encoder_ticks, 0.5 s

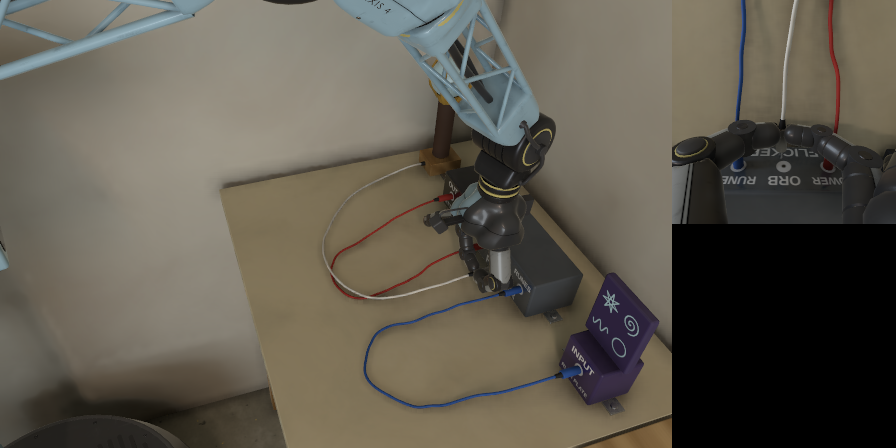R joints 32 67 25 81 -35 41 -70, 791 -209 40, -2 3 -100, 24 97 2, 3, tips 0 -16 157, 30 127 155, 0 10 159, -30 126 155. Torso joints 626. Base. Camera 258 -677 757, 37 65 -67, 86 -50 -1
2415,2810,2336,2970,1652,2520,1253,3,0,-16,157,30,127,155,0,10,159,-30,126,155,626,0,0,2048

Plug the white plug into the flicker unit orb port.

2407,2826,2339,2937,1655,2536,1246,0,0,1,147,30,127,154,0,-18,139,-30,126,155,626,0,0,2048
